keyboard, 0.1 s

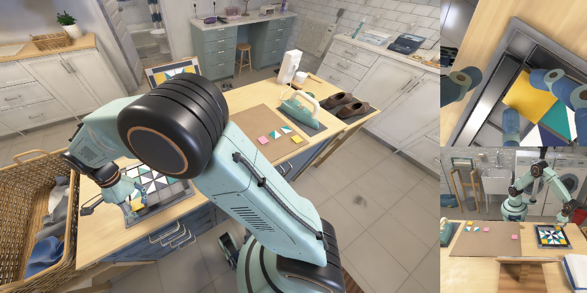R -307 553 151, 12 97 -23, -45 26 86, 47, tips 0 -41 147, 25 11 150, -24 11 150. Base. Camera 601, 0 79 61, 100 0 0

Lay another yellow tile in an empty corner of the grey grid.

> f3 x15
